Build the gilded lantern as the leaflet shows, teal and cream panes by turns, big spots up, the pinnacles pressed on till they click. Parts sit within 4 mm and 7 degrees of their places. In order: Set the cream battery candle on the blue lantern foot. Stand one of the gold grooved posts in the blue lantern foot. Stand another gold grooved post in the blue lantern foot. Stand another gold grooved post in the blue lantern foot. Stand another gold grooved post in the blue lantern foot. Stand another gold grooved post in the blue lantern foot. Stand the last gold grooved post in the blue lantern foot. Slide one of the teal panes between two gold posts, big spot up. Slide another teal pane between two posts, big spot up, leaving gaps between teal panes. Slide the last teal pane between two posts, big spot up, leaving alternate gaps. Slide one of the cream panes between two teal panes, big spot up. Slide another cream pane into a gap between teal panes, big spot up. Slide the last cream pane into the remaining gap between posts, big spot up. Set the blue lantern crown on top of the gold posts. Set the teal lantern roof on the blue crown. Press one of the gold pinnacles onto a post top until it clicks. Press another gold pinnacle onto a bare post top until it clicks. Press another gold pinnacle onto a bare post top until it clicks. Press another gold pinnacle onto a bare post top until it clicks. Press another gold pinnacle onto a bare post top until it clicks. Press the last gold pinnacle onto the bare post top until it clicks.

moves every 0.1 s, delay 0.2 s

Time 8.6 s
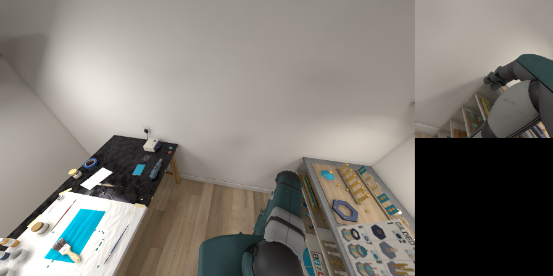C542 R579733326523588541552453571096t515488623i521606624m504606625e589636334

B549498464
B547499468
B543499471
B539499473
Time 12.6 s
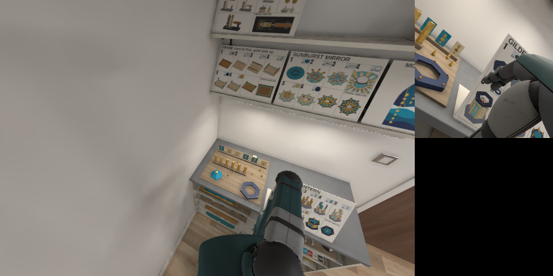C542 R578733325523588541552453571096t515488623i521606624m504606625e589637333

hold
hold
hold
hold
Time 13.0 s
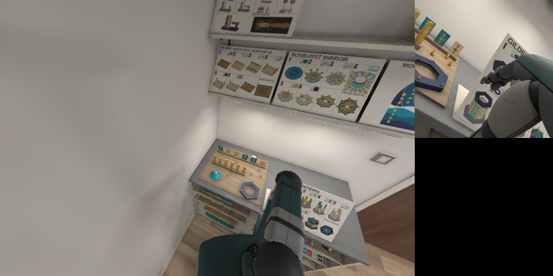C542 R578733326523588542552453571096t515488623i521606624m504606625e589637334

hold
hold
B500500500
Ri501500500
Ri502500500m501500500
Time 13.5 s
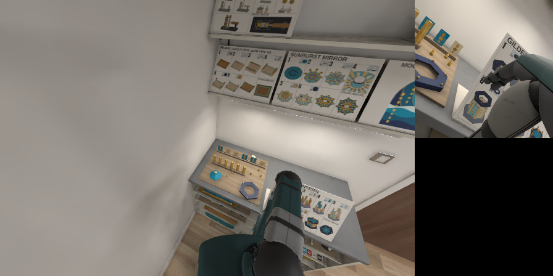C542 R578733326523588542552453571096t515488623i523605624m505606625e589637334

Rm502500500
Rm502500500
hold
Ri501500500
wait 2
R501502504498500501500t500510501i500492501m500489500
R503504509496499502500t500511501m500488500
R503506518492497504500t500508501i500493501
R502508526488494505500m501500500
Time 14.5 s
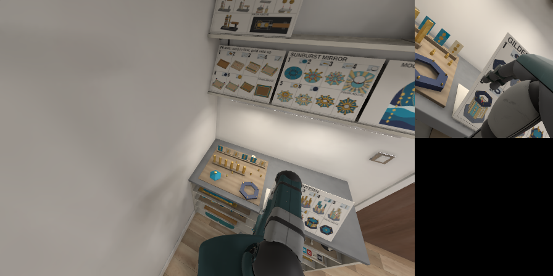C542 R579733327522589540552455572093t515493624i524601625m506601625e588634335

R497507534485491506500t500508501i500495501m500497500
R490503538484489507500t500502500i500497500m500499500
R483497539484488506500t500509501m500495500
R480491538485487505500t500497499m500501500
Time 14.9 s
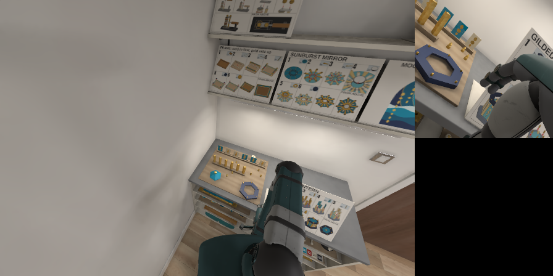C542 R577737340510597523545475586077t515502625i524594626m506594625e582616340

R484483539487490504500m500501500
R492476542490493504500
R503470547492496503500t500498500
R511465550493498502500
